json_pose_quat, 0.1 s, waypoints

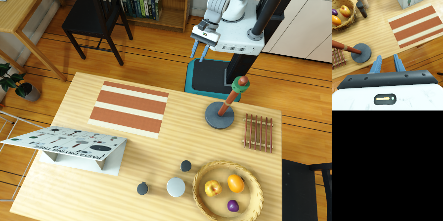R 229 428 1035, 20 50 -84, 93 -37 0, 34. Base. Camera 275 980 1719, 7 -37 -93, -99 -15 -2
{"arm": {"position": [0.229, 0.428, 1.035], "rotation": [0.159, -0.793, -0.539, -0.234], "gripper": 0.034}, "base": [0.000, 0.000, 0.000]}

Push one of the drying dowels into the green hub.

{"arm": {"rotation": [0.159, -0.792, -0.539, -0.238]}, "base": [-0.069, -0.001, 0.031]}
